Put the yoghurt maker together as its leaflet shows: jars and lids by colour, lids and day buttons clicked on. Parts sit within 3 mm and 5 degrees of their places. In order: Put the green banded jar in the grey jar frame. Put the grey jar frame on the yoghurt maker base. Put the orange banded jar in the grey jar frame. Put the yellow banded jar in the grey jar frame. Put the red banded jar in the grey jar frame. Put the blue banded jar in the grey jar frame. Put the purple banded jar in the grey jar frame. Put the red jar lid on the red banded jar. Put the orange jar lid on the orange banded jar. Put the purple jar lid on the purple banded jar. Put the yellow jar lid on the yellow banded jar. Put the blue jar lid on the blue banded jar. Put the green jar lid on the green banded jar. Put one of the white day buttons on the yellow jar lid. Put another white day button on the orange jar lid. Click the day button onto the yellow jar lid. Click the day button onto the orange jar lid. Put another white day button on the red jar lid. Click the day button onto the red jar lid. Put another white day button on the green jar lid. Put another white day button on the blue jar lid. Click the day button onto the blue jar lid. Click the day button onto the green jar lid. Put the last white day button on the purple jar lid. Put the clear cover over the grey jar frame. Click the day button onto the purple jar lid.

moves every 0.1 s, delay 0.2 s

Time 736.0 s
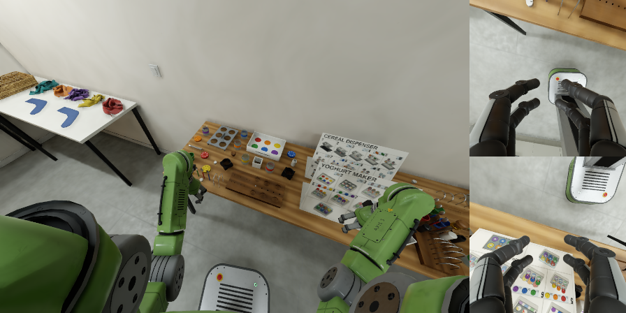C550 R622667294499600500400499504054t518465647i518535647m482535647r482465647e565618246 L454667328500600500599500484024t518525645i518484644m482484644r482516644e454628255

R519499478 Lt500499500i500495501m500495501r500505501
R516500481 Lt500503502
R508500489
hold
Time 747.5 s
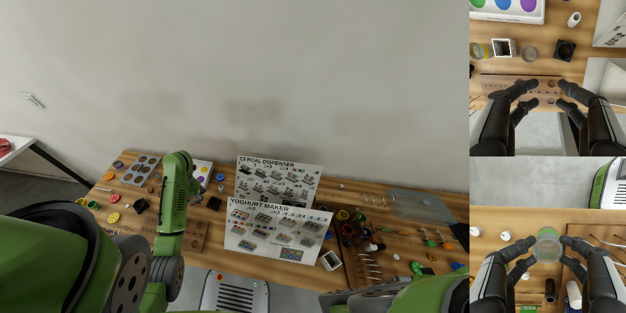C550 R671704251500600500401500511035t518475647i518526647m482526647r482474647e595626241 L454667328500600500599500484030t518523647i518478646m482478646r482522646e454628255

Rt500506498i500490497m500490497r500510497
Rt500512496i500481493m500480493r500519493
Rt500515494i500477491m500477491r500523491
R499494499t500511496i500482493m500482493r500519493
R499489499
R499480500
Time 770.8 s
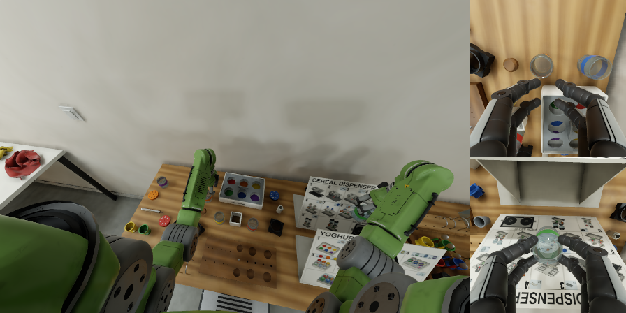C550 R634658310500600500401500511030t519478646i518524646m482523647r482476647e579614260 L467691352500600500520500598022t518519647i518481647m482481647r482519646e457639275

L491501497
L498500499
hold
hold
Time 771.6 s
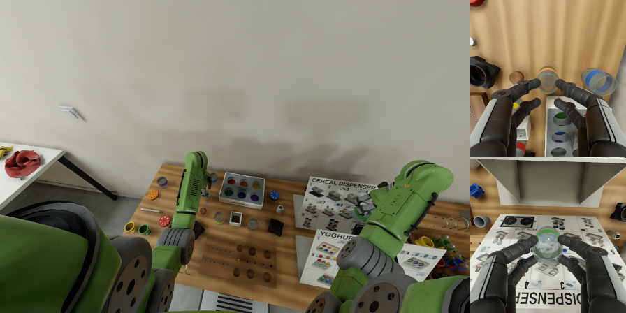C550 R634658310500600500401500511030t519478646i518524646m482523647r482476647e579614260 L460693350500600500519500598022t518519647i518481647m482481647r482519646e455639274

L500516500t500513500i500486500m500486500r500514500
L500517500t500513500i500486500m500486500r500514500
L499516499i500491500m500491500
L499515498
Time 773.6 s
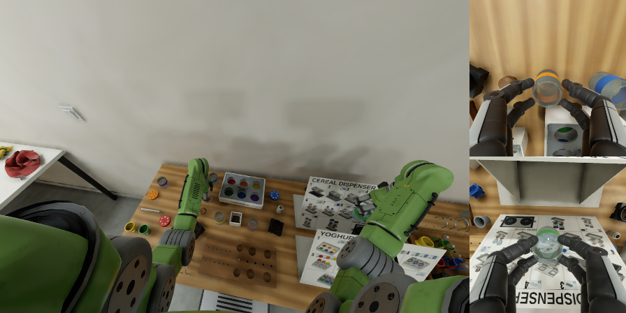C550 R635658310500600500401500511030t519478646i518524646m482523647r482476647e579614260 L461704351500600500519500598039t518527647i518472647m482472647r482528647e455642274

Lt500495500i500505500m500505500r500495500
Lt500500499i500501500m500501500r500495500
Lt500496498i500506498m500506498r500495498
Lt500489497i500516495m500516495r500486496
L499499499t500483494i500523491m500523491r500479492
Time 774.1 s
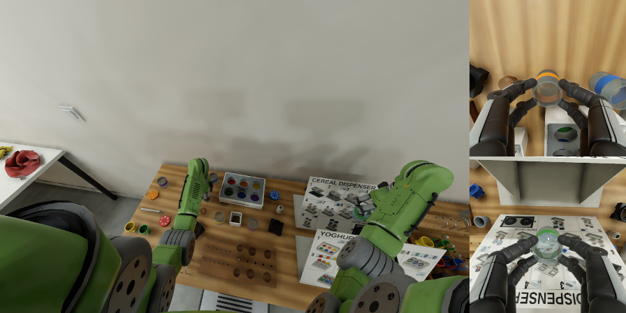C550 R635658310500600500401500511030t519478646i518524646m482523647r482476647e579614260 L461704351500600500519500598035t518525647i518475647m482475647r482524647e455642274

L499495500t500487496i500518494m500518494r500483494
L499490500
L500482500500500499500i500518494
L502475501
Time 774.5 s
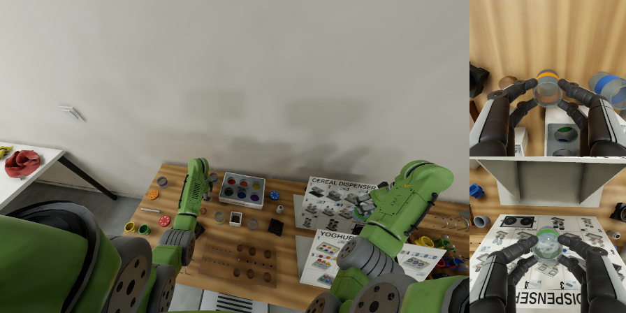C550 R635658310500600500401500511030t519478646i518524646m482523647r482476647e579614260 L460703351500600500519500598031t519523646i518476646m482477646r482523646e455641274

L508468503t499487496i500519494m500519494r500482494
L515464507t499485495i500522492m500522492r500479492
L524463512t499484494i500524491m500524491r500477491
L533465515t500483494i500525490m500525490r500476490
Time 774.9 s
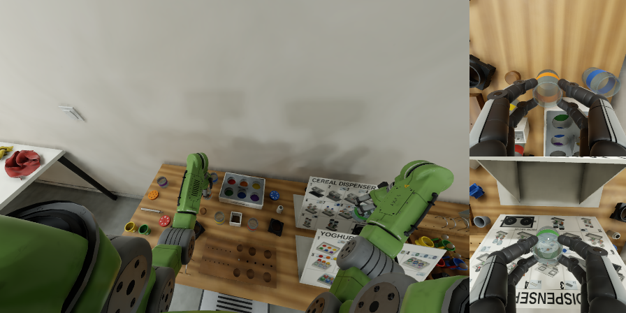C550 R635658310500600500401500511030t519478646i518524646m482523647r482476647e579614260 L463692352500600500519500598031t519523646i518476646m482477647r482523646e456639276

L540472517
L544478518
L547486518500500500500
L549492518
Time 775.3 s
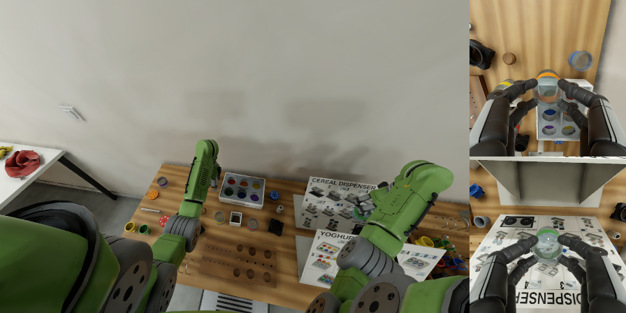C550 R635658310500600500401500511030t519478646i518524646m482523647r482476647e579614260 L477679359500600500519500598030t519522646i518476646m482477646r482523646e462632286

L549498517
L546500515
L530500509
L513499504
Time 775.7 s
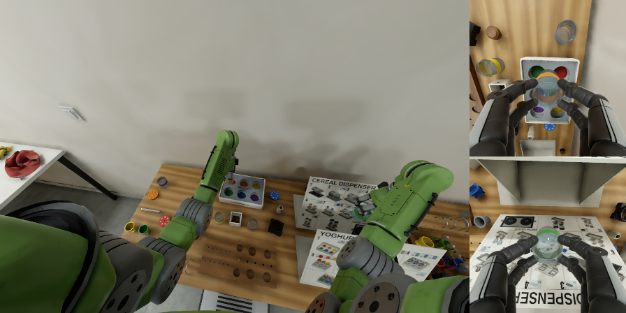C550 R634658310500600500401500511030t519478646i518524646m482523647r482476647e579614259 L498677366499600499519501598030t519522646i518476646m482477646r482523646e472627296

L507500502
L511501503
L521501504
L528500506
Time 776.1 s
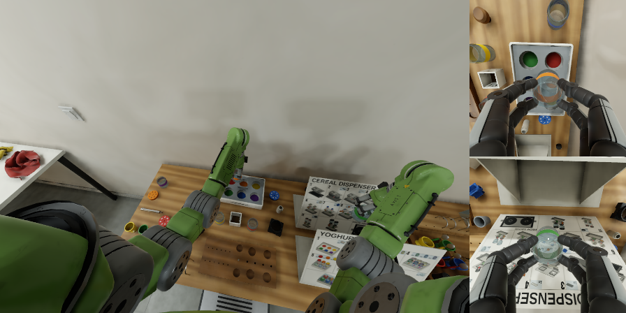C550 R634658310500600500401500511030t519478646i518524646m482523647r482476647e578614259 L504677368500600500519500598030t519522646i518476646m482477646r482523646e474626298

L521499504
L508499501
hold
hold
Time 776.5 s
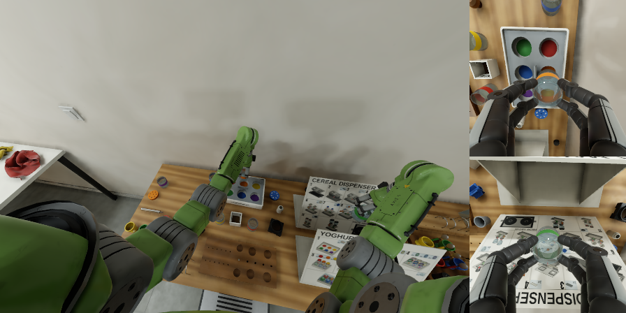C550 R634658310500600500401500511030t519478646i518524646m482523647r482476647e578614259 L514678371500600499519501598030t519522646i518476646m482477646r482523646e479622302

hold
hold
hold
hold
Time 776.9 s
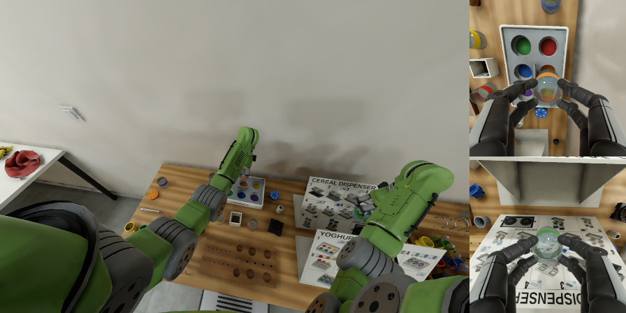C550 R634658310500600500401500511030t519478646i518524646m482523647r482476647e579614259 L514678371500600500519500598030t519522646i518476646m482477646r482523646e480623302

L500507499t498484494i501525490m501525489r501475490
L500516498i501525490m501525489r501475490
L499524497i501525490m501525489r501475490
L499527499i501525490m501526489r501476490
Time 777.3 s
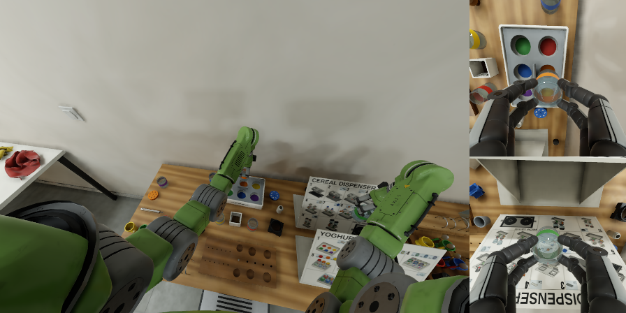C550 R634658310500600500401500511030t519478646i518524646m482523647r482476647e578614259 L514680371500600500519500598030t519522646i518476646m482477646r482523646e479623302

L499524499i501525490m501526489r501476490
L499518499i501525490m501526489r501476490
L499513499i501525490m501526489r501476490
L498512498i501525490m501526489r501476490
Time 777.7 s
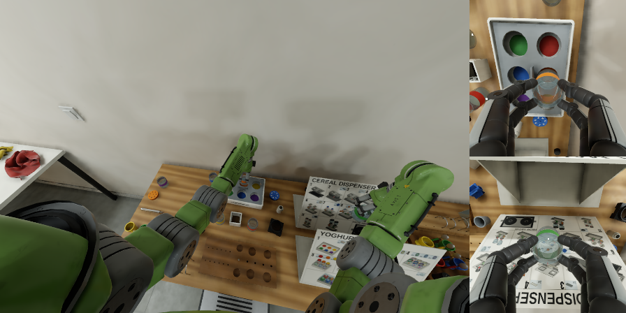C550 R634658310500600500401500511030t519478646i518524646m482523647r482476647e578614259 L514690371500600500519500598030t519523646i518476646m482477646r482523646e480625302

L499511498i501525490m501526489r501476490
L499511499i501525490m501526489r501476490
L499508500i501525490m501526489r501476490
L499506500i501525490m501526489r501476490
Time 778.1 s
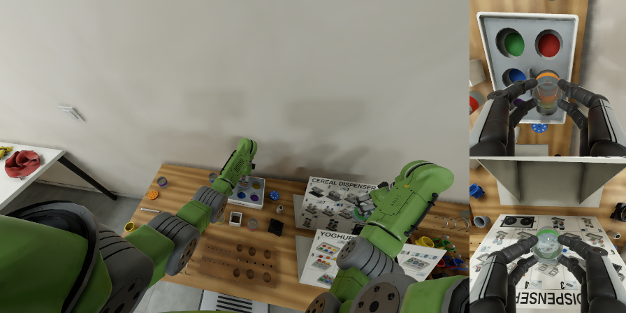C550 R634658310500600500401500511030t519478646i518524646m482523647r482476647e578614259 L514696370500600500519500598030t519523646i518476646m482477647r482523646e480625302

L498504499i501525490m501526489r501476490
L498502499i501525490m501526489r501476490
Li501525490m501525489r501476490
Li501525490m501525489r501476490
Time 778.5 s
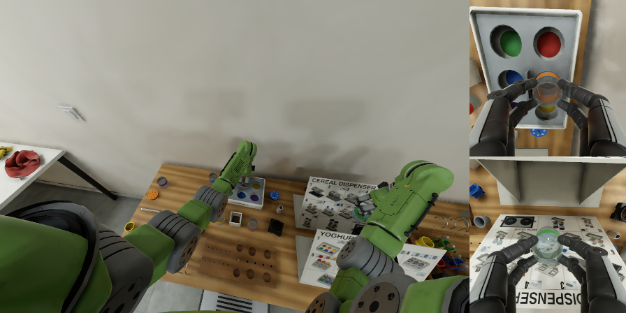C550 R634658310500600500401500511030t519478646i518524646m482523647r482476647e578614259 L514698371500600500519500598031t519523646i518476646m482477646r482523646e480625302

Li501525490m501525489r501476490
Li501525490m501525490r501476490
Lt500488496i501520493m501520493r501481493
Lt500496499i500507498m500507498r500493498
Lt500501500i500499500m500499500r500501500
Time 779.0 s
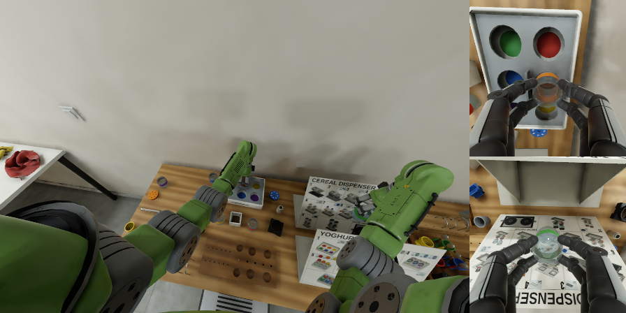C550 R634658310500600500401500511030t519478646i518524646m482523647r482476647e578614259 L514698371500600500519500598032t519524646i518476646m482476646r482524646e480625302

Lt500501500m500498500
Lt500502500i500498500m500498500r500502500
Lt500502500i500498500m500498500r500502500
Lt500506500i500494500m500494500r500506500
Lt499506500r500507500
L499498499r500505500
L499494499r500502500
